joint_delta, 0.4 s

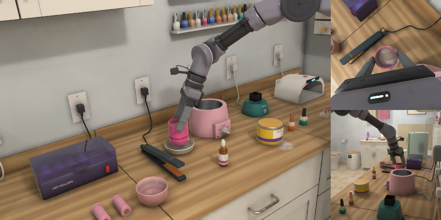R joints 57 80 44 9 42 -55, 466 -575 111, 36 -19 -91, -46 -89 0, 77. Torso joints 272. Camera 1016 261 553, -48 -80 -36, -84 54 -8

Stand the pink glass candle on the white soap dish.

R500543465509489497479
